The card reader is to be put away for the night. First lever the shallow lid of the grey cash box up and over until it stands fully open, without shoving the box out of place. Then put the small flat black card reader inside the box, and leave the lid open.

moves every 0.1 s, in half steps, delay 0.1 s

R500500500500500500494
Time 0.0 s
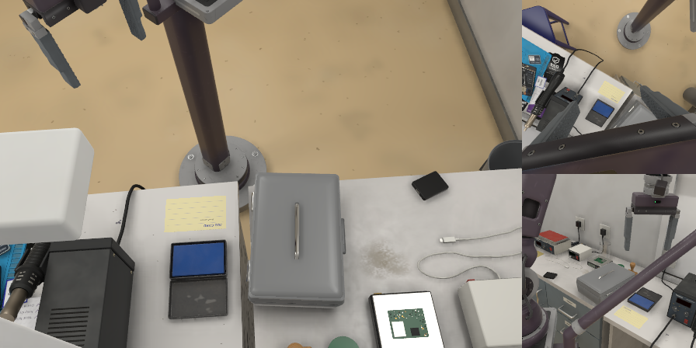C560 R436610363500600500567500575110e460531419

R514506498500496502500
R536518497499490506484
R562530493498482514500
R579540490497476521492
R589544486497470523500
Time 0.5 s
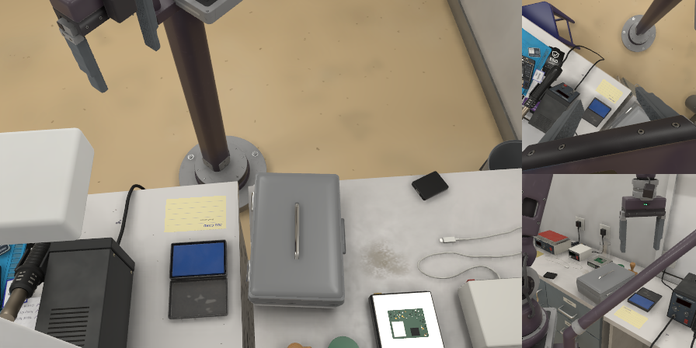C560 R447616362491600499557506582086e466531421

R587542487495468523492
R583540487495468523500
R579538488495468523493
R575538487495468523500
R571536487497468523493
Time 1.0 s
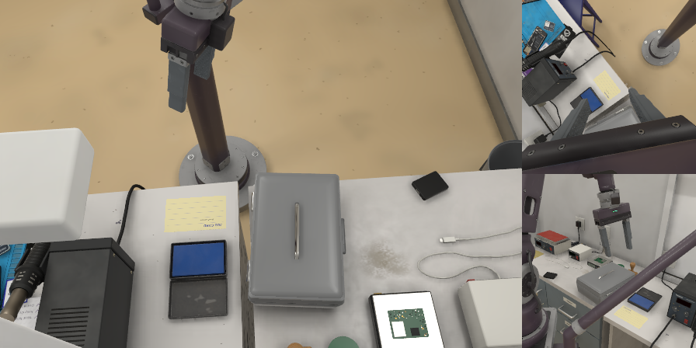C560 R468626358471595490530519594071e479533419

R569536485497468523500
R567534486495468523493
R567534486495468523500
R567534486495466523493
R565534486498468525500
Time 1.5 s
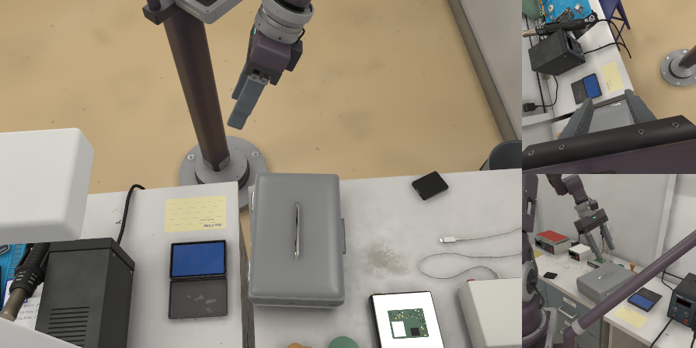C560 R485635355456587477498524597050e494539416

R565534486496468525493
R566536484495468523500
R566536484495466523493
R564536482497468523500
R566538482497466523500
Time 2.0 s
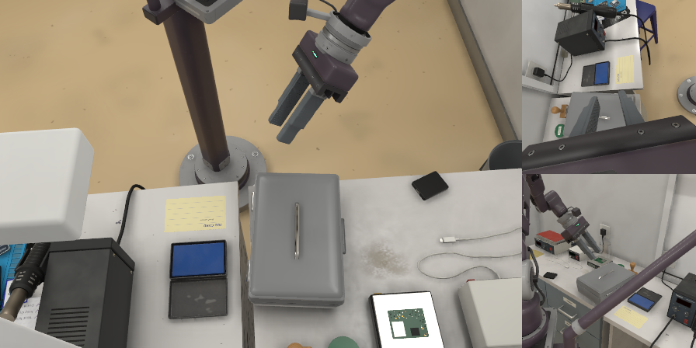C560 R501644351447575461466523591036e512551415

R566540482497468523500
R568542482495468523500
R570544479495468523500
R572548479495466523500
R575552476497466523500
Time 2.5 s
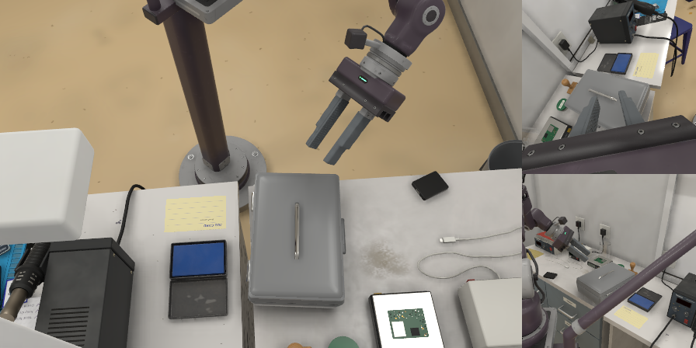C560 R519655346445562444438515577036e527568416

R577558472498466525500
R578566470495466523500
R576576466495468523500
R567584463496474517500
R554592457500484510500
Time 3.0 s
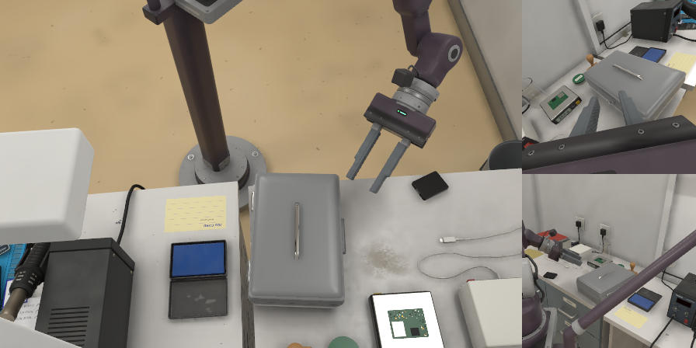C560 R538673338450550429418501558036e537595415

R530584461499492504500
R509568468
R501544478500496498500
R498520488
hold
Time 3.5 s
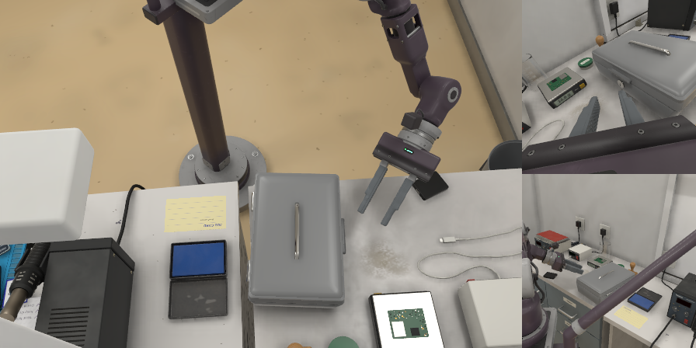C560 R541687332452548427416500555036e537613411

hold
hold
hold
R491514493
R481528485
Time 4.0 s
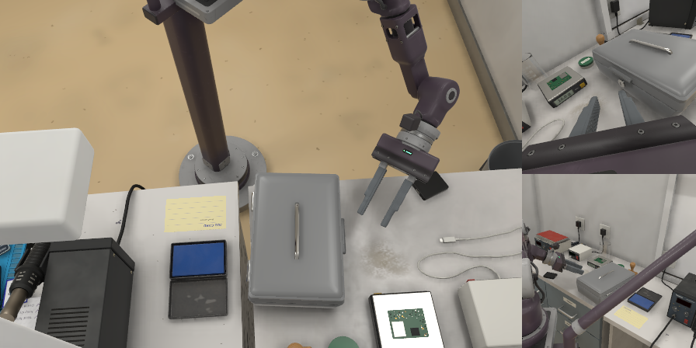C560 R541688331452548427416500554036e536614411

R475530480
R473524480
R477514483
R482506489
R487496492
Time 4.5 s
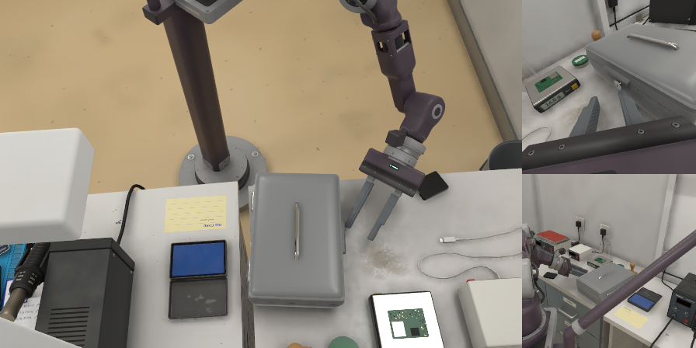C560 R535693327452548427416500554036e535617408

R491490493
R495482497
R498480498502500500500
R500476500504500497500
R498470500506500497500
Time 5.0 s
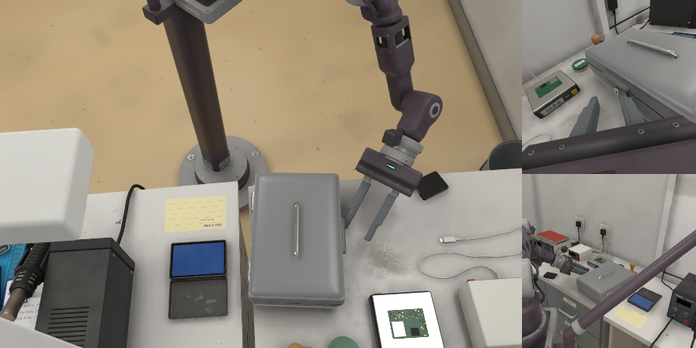C560 R534689326453550427416500554036e535611408

R496462501509500495500
R494454501513500492500
R488438502515500492500
R480426501519500489500
R470418501522502486500e448382478
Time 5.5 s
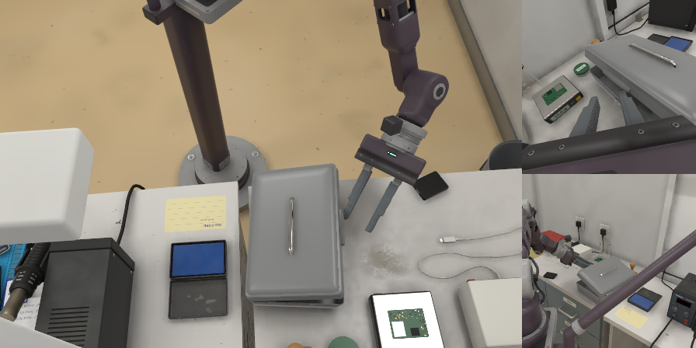C560 R532676326458561433416500554036e531591405

R462418502522502486500e436386475
R454424501522504486500
R446428502522506486500
R436434502522508486500
R429440501522510486500
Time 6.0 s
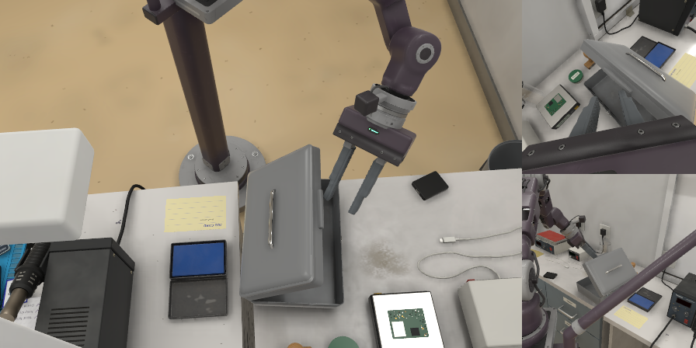C560 R520657327465578448418501557036e513565400

R425450501522510486500
R425458501522508485500
R430468503520508487500
R436476502517506489500
R443486501515506490500
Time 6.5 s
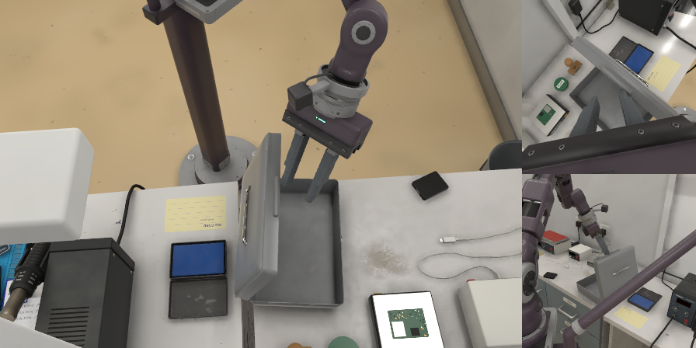C560 R502647328473590465422500563036e493553396

R450490502513504490500
R454492501511504492500
R456494501511502492500
R460494500511502492500
R460492502509502493500
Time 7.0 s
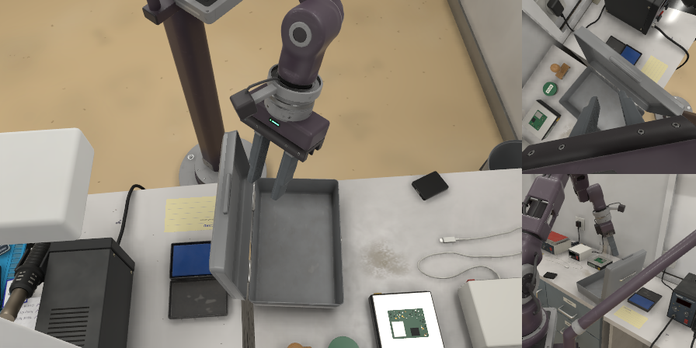C560 R490645328479595475424500565036e481550394

R462490504509502493500
R466492503507502495500
R480496501506500497500
R492498499
hold
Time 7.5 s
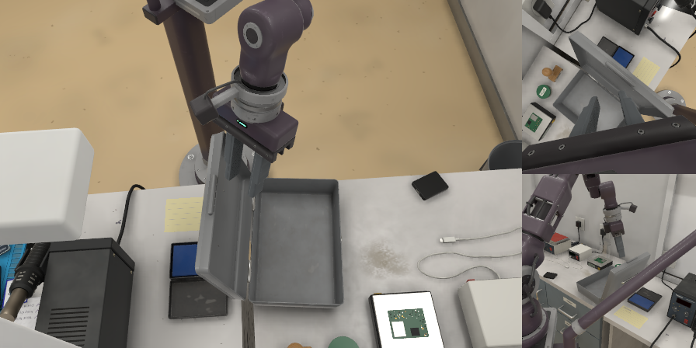C560 R484644328483597481424500565036e475549393

hold
hold
R525502502500498500500
R554502506500494500500
R583508516500484500500
R601514523502474500507
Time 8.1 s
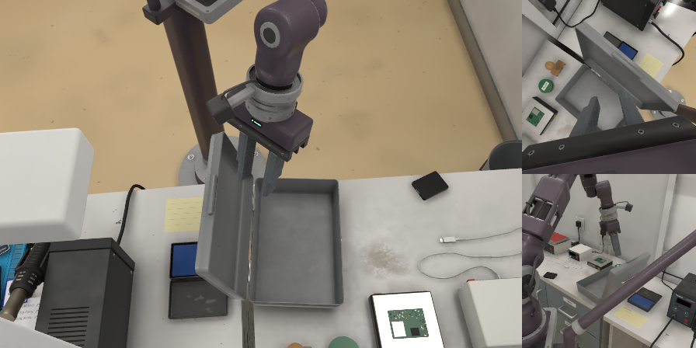C560 R493644330484597480421500561036e479550393

R610520530502466500500
R608524532502464500516
R606528534504460497500
R600528533504460497510
R596528532504460497500
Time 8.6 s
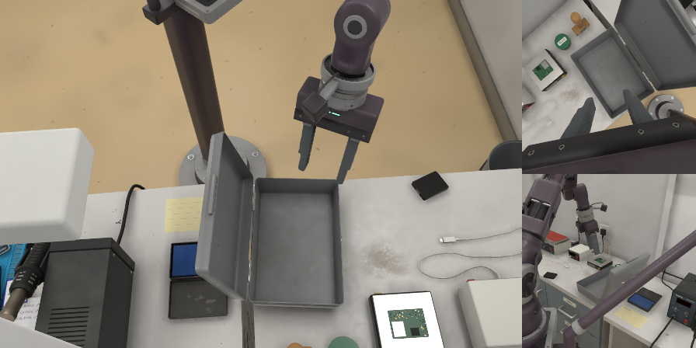C560 R520651338491597478405498533062e490554394

R594530532502460498509
R590534533502460500500
R590536535504460499509
R588536533504460497500
R590540535504460497506
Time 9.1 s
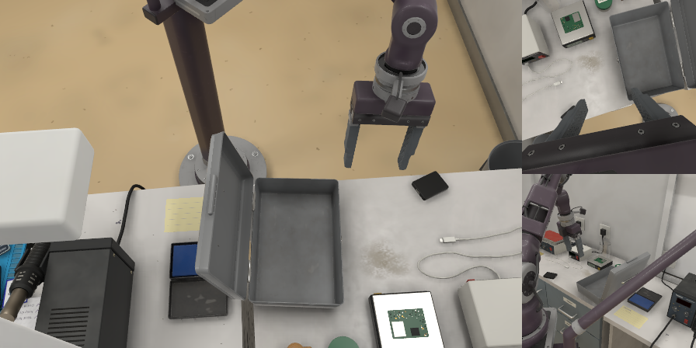C560 R543659346499598479400498498080e501562393

R590546535502460498500
R593552536502460498500
R592558534502464498500
R590564533502466498500
R583574530502472498500
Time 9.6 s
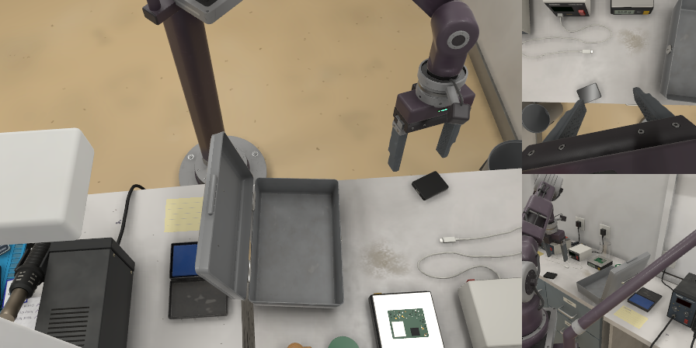C560 R566673355505598482406499465086e513577392

R568580522502478498500
R547572513
R525558504500496498500
R510532498
R504512497
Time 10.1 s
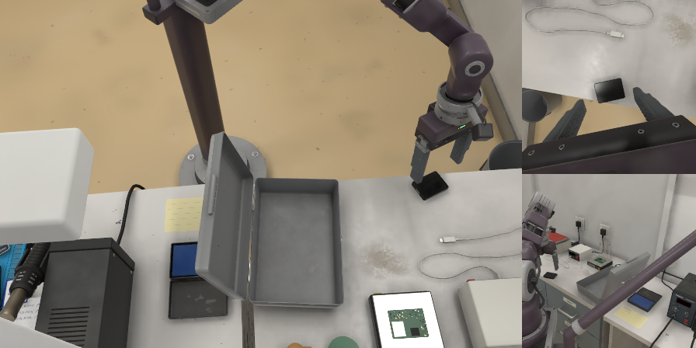C560 R577688358507598484410500456086e522593394

hold
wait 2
R500500500
R500512498
R499530494
R498542490500502500500
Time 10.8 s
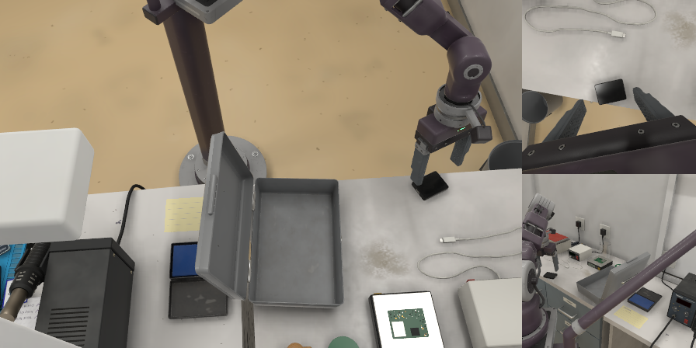C560 R577690358508598484410500456086e522595393

R501544492
R503538491
R503528493
R501518496
hold
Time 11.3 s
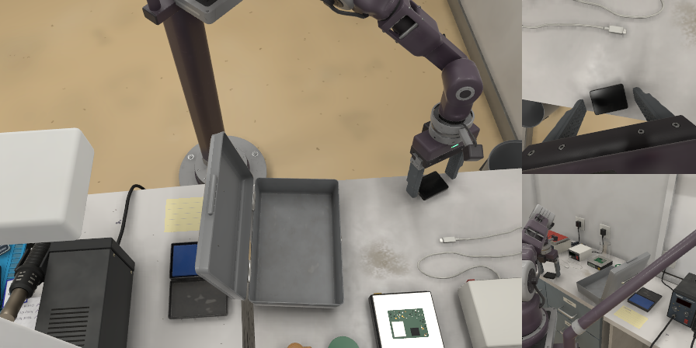C560 R577699356508598484410500457086e523603393

R500502500
hold
R500500500500500500460
R500500500500500500460
R500500500500500500460
hold
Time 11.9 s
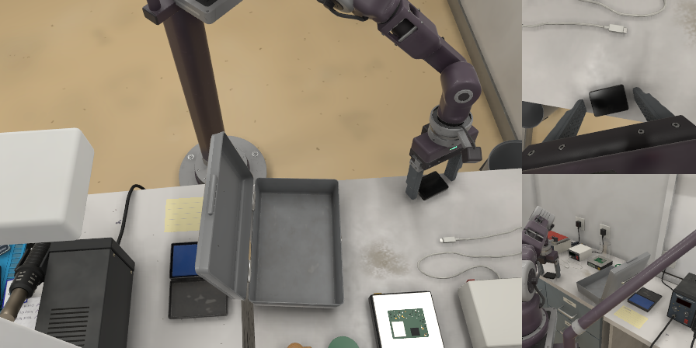C560 R577700356508598484410500457086e523603393

hold
R500500500500500500460
R500500500500500500490
R500500500500500500490
R500500500500500500490
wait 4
R500476502
R496450503
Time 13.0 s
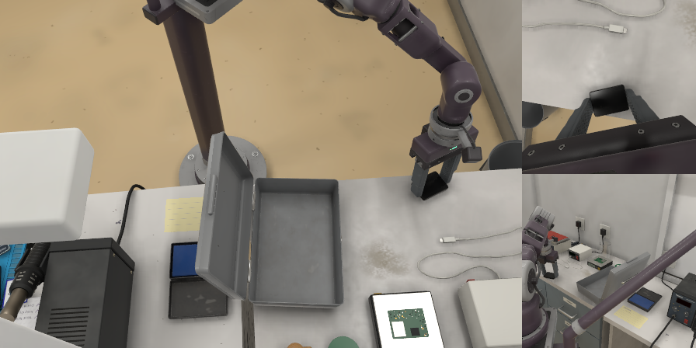C560 R577699356508598483410500457061e523602393

R484422500500496500500
R469410497502492500500
R448412488502488500500
R426426477500484502500
R410446469500480502500e416432466
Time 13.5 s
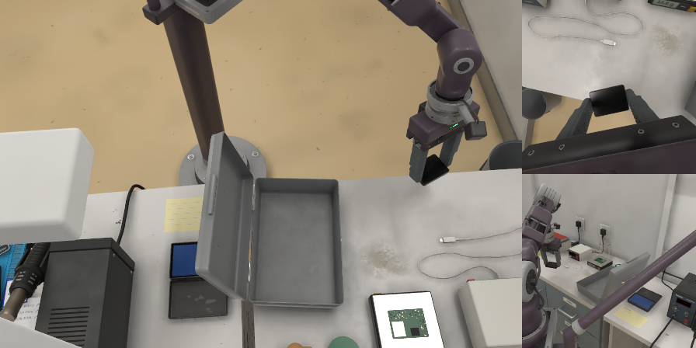C560 R567678354510598484414500450061e512580390

R402462466502476502500
R395476463502476502500
R395486461500476502500
R393494460500474502500
R393502460500474502500
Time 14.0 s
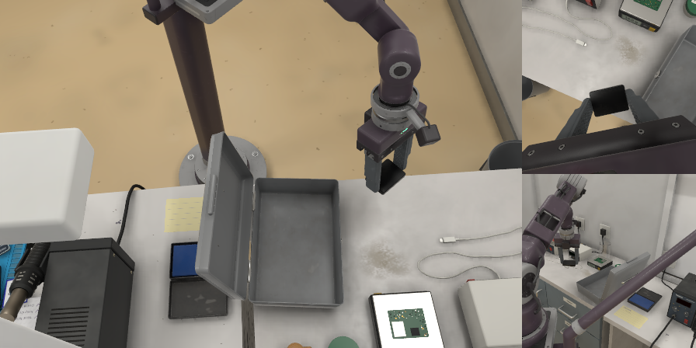C560 R542672344513598486426500433061e490570382

R395512459500476500500
R399522461500478500500
R403536462500480500500
R411550463500482502500
R431572470500488502500
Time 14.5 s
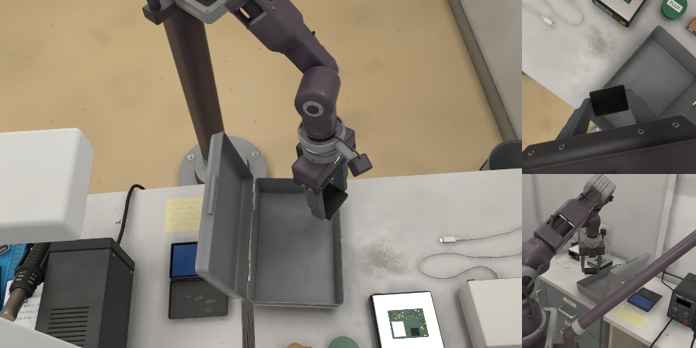C560 R517679335515598489441500419061e469574375

R452586477500492500500
R476582488
R491566493
R500544498
R500528500
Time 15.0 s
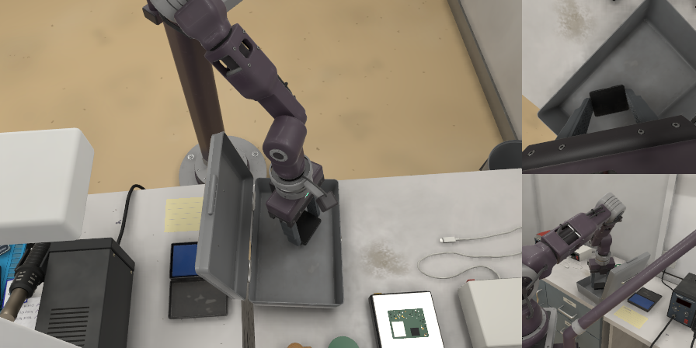C560 R510697331515598490444501417061e467587370

R502514500
hold
hold
R500502502500500500500
hold
